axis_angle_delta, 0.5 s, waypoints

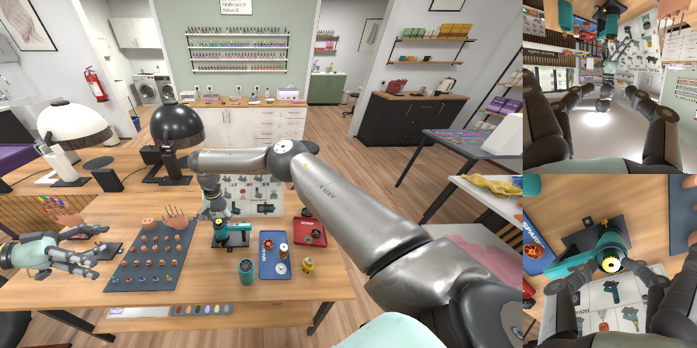R 641 -60 137, 0 -1 -100, 61 79 -1, 33, tips 0 -27 145, 23 102 129, 0 24 147, -23 100 132. L 583 266 292, 16 -93 -34, 98 17 0, 44, tips 0 31 145, 23 -101 131, 0 -30 147, -23 -101 131. Base. Head -24 36. Camera 135 -33 732, 74 -32 -59, -40 -92 0

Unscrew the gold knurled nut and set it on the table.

right position: 0.1 0.0 0.2; rotation: -0.01 -0.01 -1.00 61.5; gripper: 3.4; thumb: 0.0 0.0 0.0; index: 0.0 0.0 0.0; middle: 0.0 -0.1 0.0; ring: 0.0 0.3 -0.3
left position: 0.1 0.1 0.2; gripper: 4.4; thumb: 0.0 0.0 0.0; index: 0.0 -0.2 -0.2; middle: 0.0 0.0 0.0; ring: 0.0 -0.2 -0.2
base: 0.0 0.0 0.0
head: 0.2 0.0
